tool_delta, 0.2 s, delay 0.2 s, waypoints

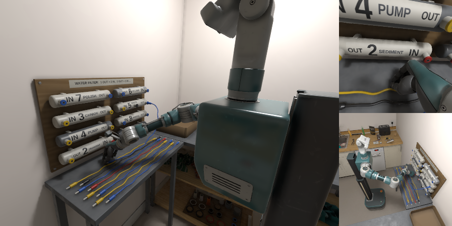R -327 486 722, -36 88 -31, -62 2 78, 0, tips 15 40 124, 16 56 125, 7 44 74, -10 40 66, -22 39 60. Base. Camera 505, 1 27 96, 100 -5 0

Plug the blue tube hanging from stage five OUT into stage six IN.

R497500504500501501500t501513496i502488497m500500498r500500500l501500498 B500500500
